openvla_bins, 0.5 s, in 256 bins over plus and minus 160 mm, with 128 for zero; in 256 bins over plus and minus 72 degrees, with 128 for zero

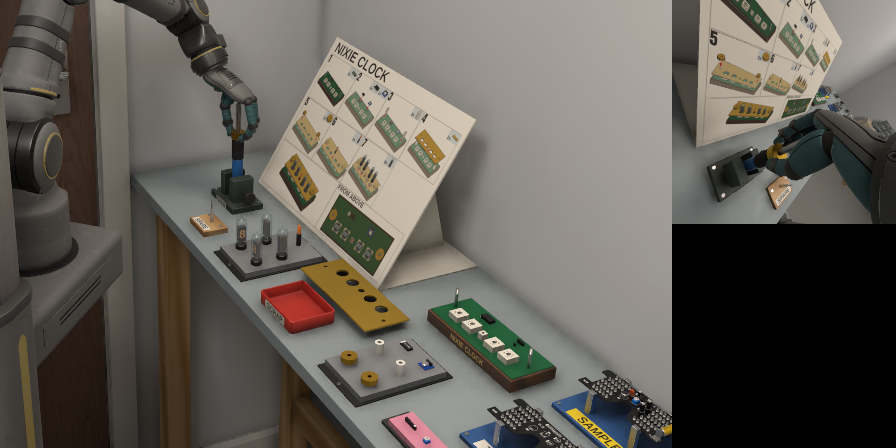R -168 -157 1858, -6 89 46, 83 30 -48, 17, tips 13 24 104, 20 54 105, 6 53 105. Camera 1659, 6 -89 -46

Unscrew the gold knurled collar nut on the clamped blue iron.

128 128 128 133 56 91 5 128 130 127 128 128 128 127 128 127
